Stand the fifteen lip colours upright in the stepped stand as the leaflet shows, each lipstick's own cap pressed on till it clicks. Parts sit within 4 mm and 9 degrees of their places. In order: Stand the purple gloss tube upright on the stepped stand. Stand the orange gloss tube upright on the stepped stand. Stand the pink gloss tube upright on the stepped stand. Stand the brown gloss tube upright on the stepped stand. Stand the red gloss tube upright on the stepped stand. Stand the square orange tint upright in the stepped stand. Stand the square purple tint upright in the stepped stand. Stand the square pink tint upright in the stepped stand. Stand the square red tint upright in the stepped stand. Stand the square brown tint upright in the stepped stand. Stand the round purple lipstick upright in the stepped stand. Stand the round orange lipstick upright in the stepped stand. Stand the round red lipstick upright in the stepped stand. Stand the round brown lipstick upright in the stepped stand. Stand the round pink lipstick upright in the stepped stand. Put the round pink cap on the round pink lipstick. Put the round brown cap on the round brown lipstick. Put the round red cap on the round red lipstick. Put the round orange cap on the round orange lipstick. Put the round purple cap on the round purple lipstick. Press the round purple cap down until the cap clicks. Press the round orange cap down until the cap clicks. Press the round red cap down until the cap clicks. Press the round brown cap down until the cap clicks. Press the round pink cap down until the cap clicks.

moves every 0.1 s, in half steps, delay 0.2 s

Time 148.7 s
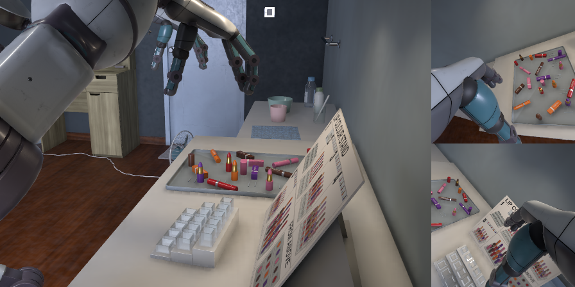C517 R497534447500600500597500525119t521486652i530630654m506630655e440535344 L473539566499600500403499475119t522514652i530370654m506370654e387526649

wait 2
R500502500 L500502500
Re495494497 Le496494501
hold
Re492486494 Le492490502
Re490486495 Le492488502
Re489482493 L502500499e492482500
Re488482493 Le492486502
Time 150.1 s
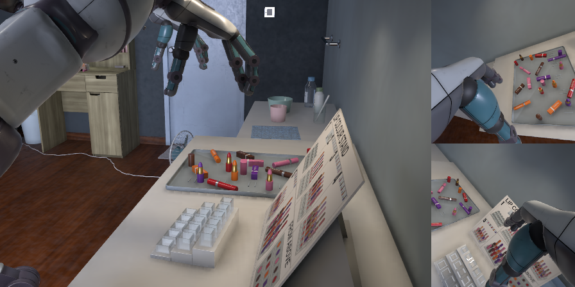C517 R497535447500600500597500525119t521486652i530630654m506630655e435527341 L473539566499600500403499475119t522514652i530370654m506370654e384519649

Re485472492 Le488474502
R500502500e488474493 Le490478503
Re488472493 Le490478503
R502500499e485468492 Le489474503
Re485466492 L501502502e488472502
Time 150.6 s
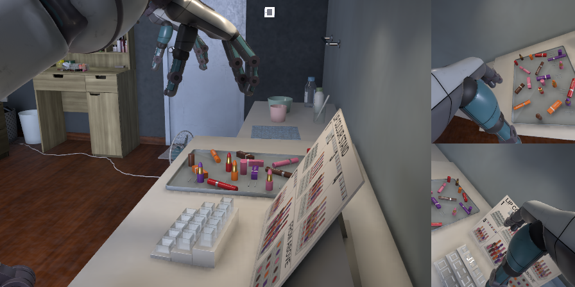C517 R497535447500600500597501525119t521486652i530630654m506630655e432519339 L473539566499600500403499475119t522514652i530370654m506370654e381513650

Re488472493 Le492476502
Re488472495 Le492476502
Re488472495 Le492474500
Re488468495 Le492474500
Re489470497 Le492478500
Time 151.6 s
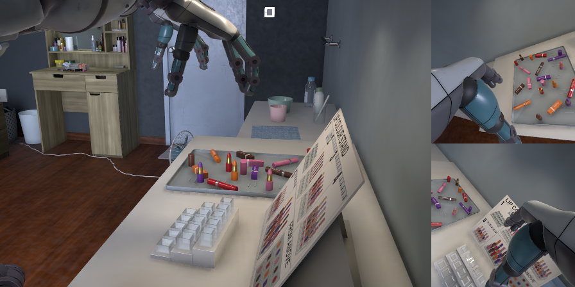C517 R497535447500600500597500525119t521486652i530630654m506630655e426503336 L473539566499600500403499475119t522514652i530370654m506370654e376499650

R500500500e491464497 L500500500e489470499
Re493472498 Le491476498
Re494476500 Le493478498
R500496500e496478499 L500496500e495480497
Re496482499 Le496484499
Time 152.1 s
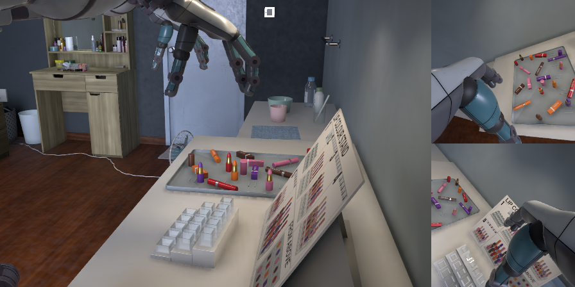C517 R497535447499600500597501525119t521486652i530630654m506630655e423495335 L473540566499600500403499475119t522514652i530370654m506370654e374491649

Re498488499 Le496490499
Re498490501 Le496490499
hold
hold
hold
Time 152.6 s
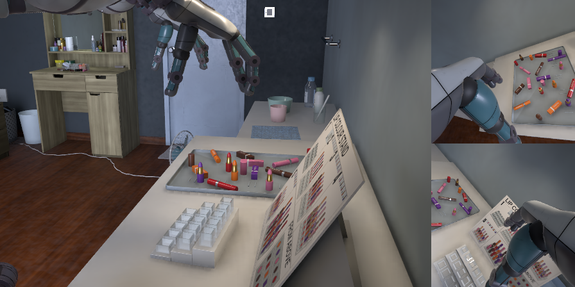C517 R497535447499600500597501525119t521486652i530630654m506630655e423491335 L473539566499600500403499475119t522514652i530370654m506370654e374488649

hold
hold
hold
B502500495
B506501483
B512502467
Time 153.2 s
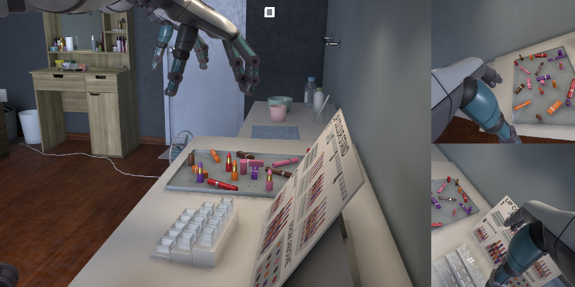C517 R497534446500600500597500525119t521486652i530630654m506630655e422492335 L473539566499600500403499475119t522514652i530370654m506370654e374489649

R506502498500500500500 B518503452
R506502498 B523503440
B526503432
B527503427
B527503426
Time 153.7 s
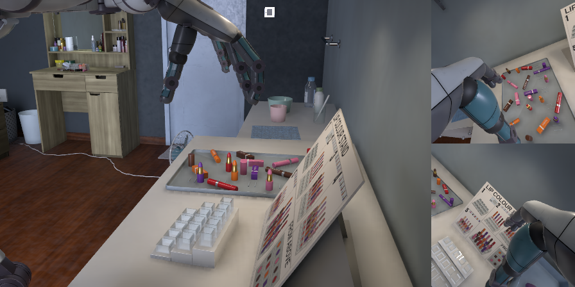C517 R497534420500600500600500507119t521486652i530630654m506630655e404492324 L495539542499600500400499493119t522514652i530370654m506370654e412489641

B526503428
B524503435
B520503445
B515503458
B510502472
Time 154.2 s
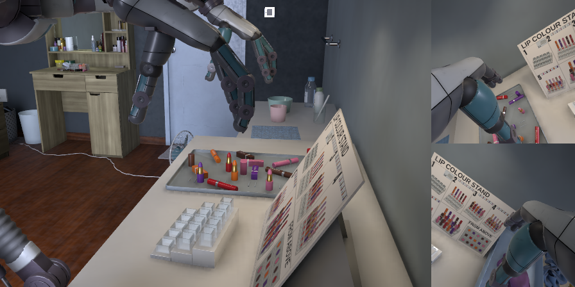C517 R490535385500600500599500483119t521486652i530630654m506630655e375492314 L517539503499600500401499517119t522514652i530370654m506370654e461488620

hold
hold
hold
hold
hold
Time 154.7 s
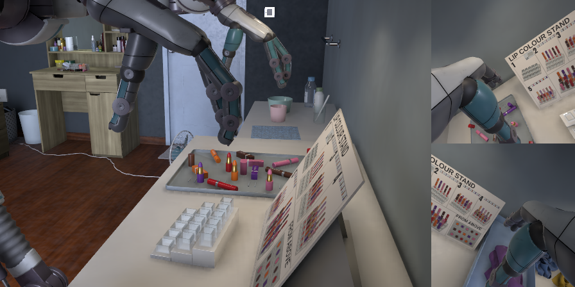C517 R486534378500600500598500478119t521486652i530630654m506630655e369492313 L520539496499600500402499522119t522514652i530370654m506370654e470488615

hold
Lm500501500
Li498500500m500518500
Li495500500m500550485
Li493500499m502567457
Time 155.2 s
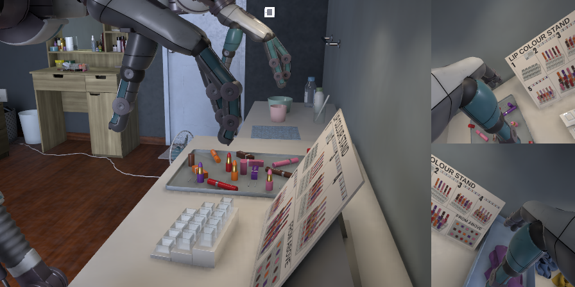C517 R487534378500600500598500478119t521486652i530630654m506630655e369492313 L520539495499600500402499522119t522514652i530370654m506374655e470489615

Li494500499m503554442
Lm503526455
hold
Lm500501494
Lm500500498
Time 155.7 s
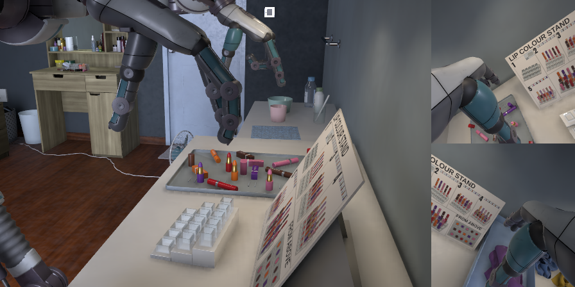C517 R487534378500600500598500478119t521486652i530630654m506630655e369492313 L520539495499600500402499522085t522514652i522371653m509446595e470489615

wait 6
L502504501i500502501
L513520509496498501500t500496501i500511502
L526540517490496501500t500493502i500514502
L542564527490496501500t500490501i500515501
L552582535490496501500t500489501i500511500
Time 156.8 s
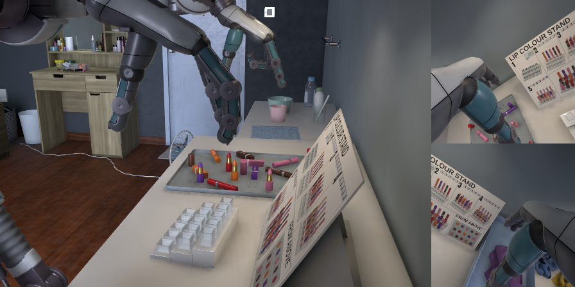C517 R486534378500600500598500478119t521486652i530630654m506630655e369492313 L522542496499600498402499521080t522512652i522378654m509445593e468491617

L560592539492496500500t499489500i499511500e479532521
L561596538494498500500t499490500i499511500e484530515
L561596536494498500500t500491500i500511500e488530510
L561598538494498500500t500491500i500511500
L562594540494496500500t500491500i500511500
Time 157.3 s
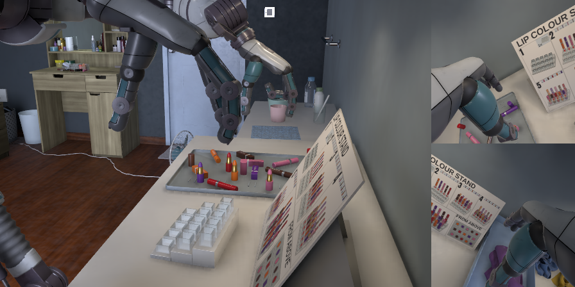C517 R487534378500600500598500478119t521486652i530630654m506630655e369492313 L536564505497600492402499518054t521496654i521397655m509446593e464500621

L560596541494496500500t500491500i501511500
L559598537493496498500t500491500i501511500e500532494
L554600534493496498500t500490500i501506500
L538592524493498498500t500490500i500504500
L520584513494498500500t500489500
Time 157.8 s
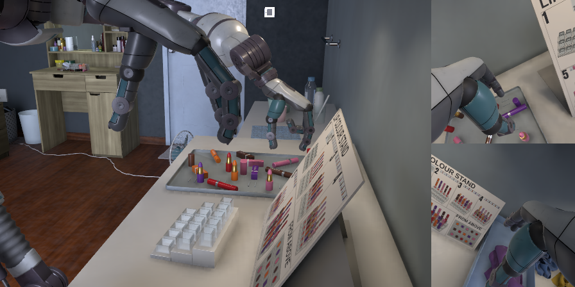C517 R487534378500600500598500478119t521486652i530630654m506630655e369491313 L551589515497599486401499515032t521482654i522414655m509446593e464508620

L510564505t500500499i500502500
L502544501t501493498i501509498m500500498
L500522500t500498500i500501500m499500500
Lt500496500i500498500m500500501
Lt500497501m500500501
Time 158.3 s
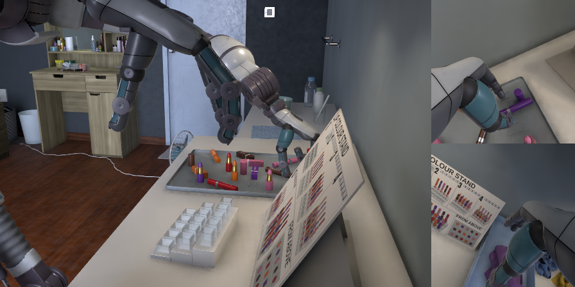C517 R487534378500600500598500478119t521486652i530630654m506630655e369492313 L555606518497598483401499514018t521472653i523420654m509446592e464515618

Lt500494499i500505499m500500499
Lt500499500i500499500m500500499
L500504500t499500500i500499500m500500501e502496499
L500510500t500501501m500500501e503498497
L498512501
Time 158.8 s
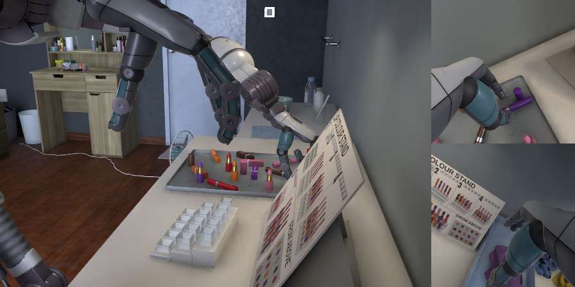C517 R487534378500600500598500478119t521486652i530630654m506630655e369492313 L555606518497598483401500514014t522467653i523419654m508446592e464515617

L498512501
L498512501
L500512500
L500512500
L500512500
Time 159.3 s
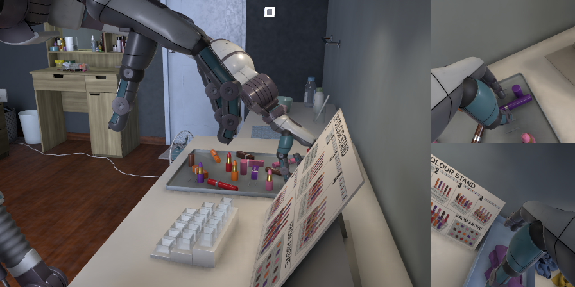C517 R487534378500600500598500478119t521486652i530630654m506630655e369491313 L555609518497598483401499514016t521467654i523417654m509446593e464516617

L500512500
L500512500
L500500500t500500499
L498500501
hold
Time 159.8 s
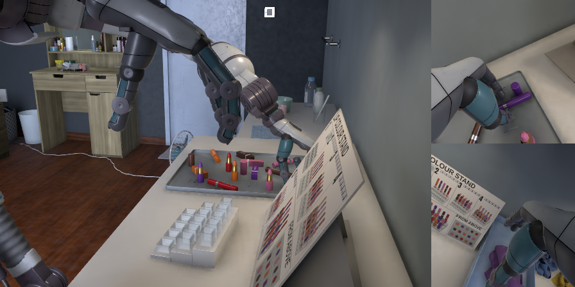C517 R486534378500600500598500478119t521486652i530630654m506630655e369491313 L555611518497598483401499514016t521467654i523417654m509446593e464517616

hold
hold
hold
hold
Lt500496500i500503500
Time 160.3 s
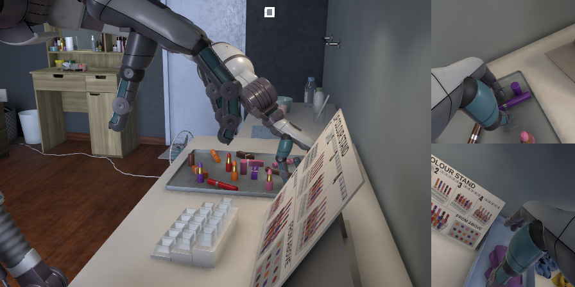C517 R487534378500600500598500478119t521486652i530630654m506630655e369491313 L555611518497598483401500514016t521468653i523417654m509446593e464517617

hold
Li500503500
Lt500497500i500504500
Lt500497500
Li501504500
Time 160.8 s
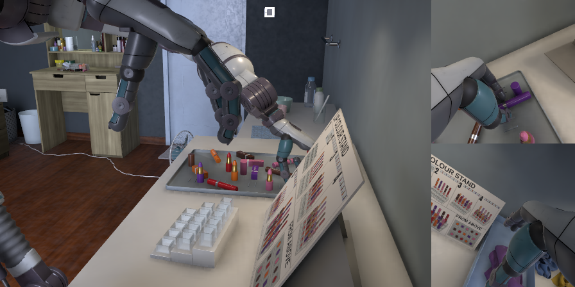C517 R487534378500600500598500478119t521486652i530630654m506630655e369491313 L555611518497598483401500514010t522463653i523420655m509446593e464517617

Lt500497500i501504500
Li500504500
Lt500497500i500504500
Lt499497500i500504500
Li500504500
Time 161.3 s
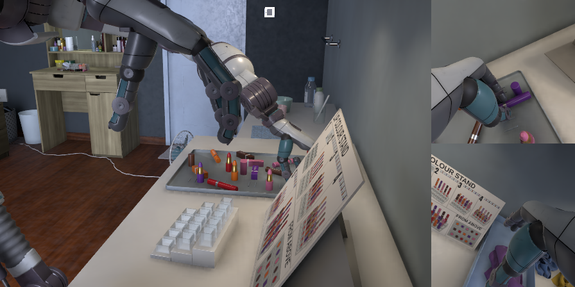C517 R487534378500600500598500478119t521486652i530630654m506630655e369491313 L555611518497598483401500514003t522460653i524426655m508446593e464517617

Lt500499500i500501500
Lt501496499i501504498m500500498
Lt501493498i501507497m500501496
Lt501492497i501508497
L500498500t501492498m500500496
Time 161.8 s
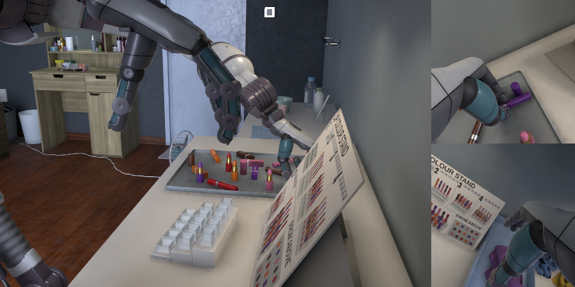C517 R487534378500600500598500478119t521486652i530630654m506630655e369491313 L555611518497598483401500514001t522458653i524428654m508446591e464517617

L500486500m500500496
L500470500m500500496
L497448497t500499500i500501500m500500496
L493426492503502497500t499501500i500500501m500500496
L477422471512514486500t499505502i499493503m500500507e500470508
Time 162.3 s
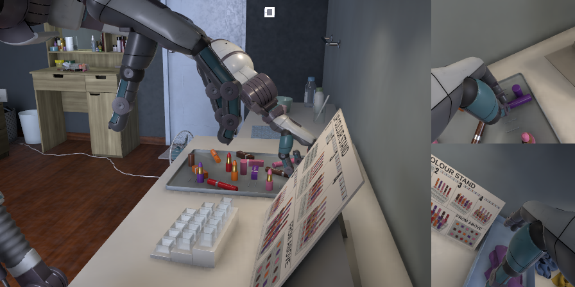C517 R487534378500600500598500478119t521486652i530630654m506630655e369491313 L555606518497598483401500514000t523452652i525434653m509446585e464515618

L463442459519520480500t499501502i499497502m500500509
L474472470513514488500t499499501i500501501
Lt500495500i501505500
L502504501t500494500i501506500
L501504502500500500500
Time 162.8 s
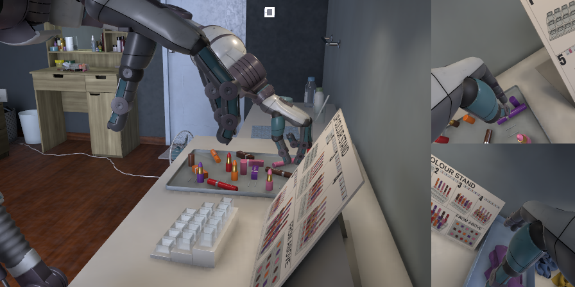C517 R486534378500600500598500478119t521486652i530630654m506630655e369492313 L550593512506600492403508524000t521453653i525432655m509446593e464511619

Lt500497499i500504499
Lt501493498i501508498m500500497
Lt500496499i500505499
Lt501495499i501505499m500500496
L504498505496500501500t500498499i500502499m500500498
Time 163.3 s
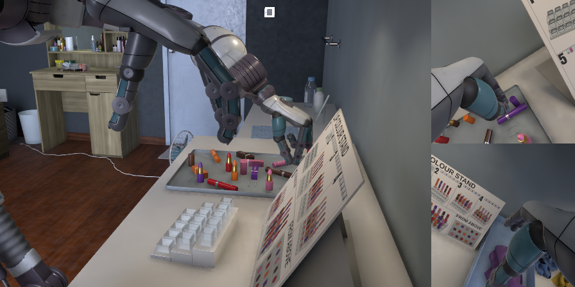C517 R486534378500600500598500478119t521486652i530630654m506630655e369492313 L550593512506600492403508524000t521451654i525435655m509446590e464511619

L506494513493498504500t500504499i499491501m500500501
L514510527486496508500t500513499i498486500m500500504
L522536539479494513500t500514500i498486500
L526556546475492516500i499490499
L526554544475492514500
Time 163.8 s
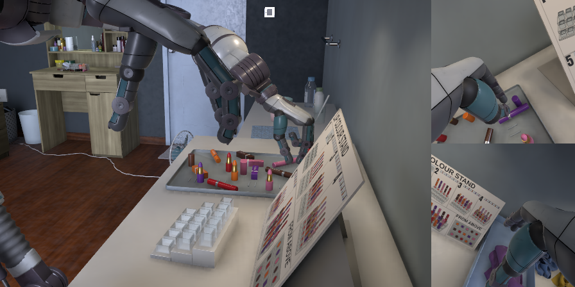C517 R486534378500600500598500478119t521486652i530630654m506630655e369492313 L552596516501599483402504521006t521461653i523423655m509446592e461512621

L517544530480494510500
L508532514
L501520502
L500508500
hold
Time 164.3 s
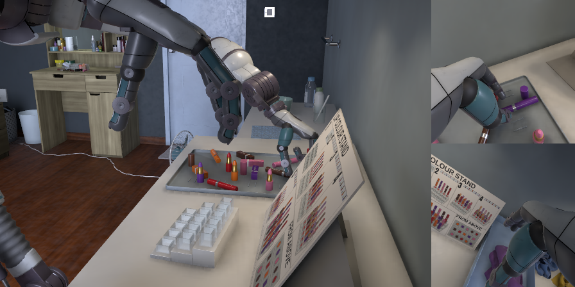C517 R487534378500600500598500478119t521486652i530630654m506630655e369492313 L556606522494595470401499517013t521465653i523419655m509446593e459515622

hold
hold
L500504500e504494499
L500508500
L500510500
L500512500498500501500
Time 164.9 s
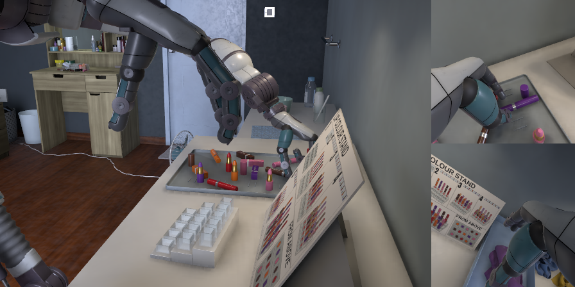C517 R487534378500600500598500478119t521486652i530630654m506630655e369492313 L556607523495595470401500517013t521465653i523419655m509446593e460514622

L500512500
L500512500
L500512500
L500512500
L500512500
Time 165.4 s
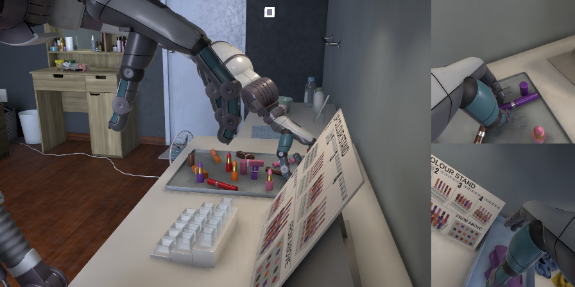C517 R487534378500600500598500478119t521486652i530630654m506630655e369492313 L556610522494595469401499517013t521465653i523419655m509446593e460516622

L500512500
L500500500
hold
hold
hold
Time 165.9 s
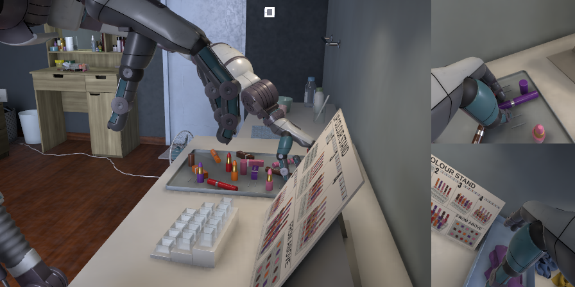C517 R486534378500600500598500478119t521486652i530630654m506630655e369492313 L556611522494595469401499517013t521465653i523419655m509446593e460516621

hold
hold
Lt500499500
L501500502
Lt500494499i500505499m500500499
Lt501486497i502513497m500500496
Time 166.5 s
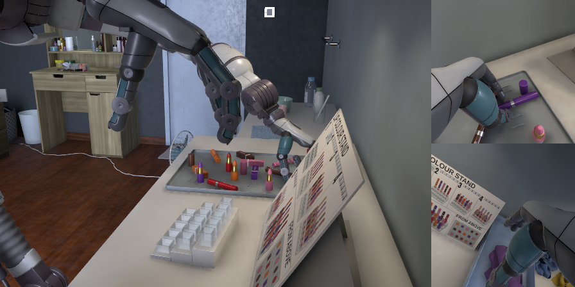C517 R487534378500600500598500478119t521486652i530630654m506630655e369492313 L556611522494595469401499517012t522465653i523419655m509446593e460516621

L502500499t500499500i500501500m500500501
Lt500499500i500499500m500500501
Lt500497499i500502499m500500498
L500502500t501493498i501506498
Lt499504501i499495501m500500501
